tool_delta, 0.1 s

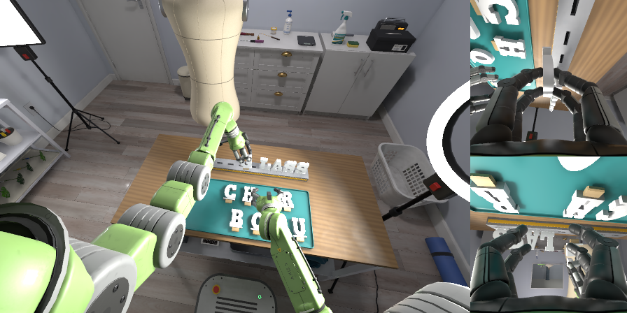R 133 738 363, 8 66 75, -100 6 5, 65, tips 19 -41 146, 18 40 147, -18 39 146, -18 -39 147. L 52 689 528, 40 91 -12, 10 9 99, 9, tips 18 11 146, 18 -14 146, -18 -14 146, -18 11 145. Base. Camera 837, 0 79 61, 100 0 0

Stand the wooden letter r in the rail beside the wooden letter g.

R515452512499524505501t500500500i500500499m500500500r500500500 L483519518488503506491t500467479i500545467m500545468r500459470 B500500500
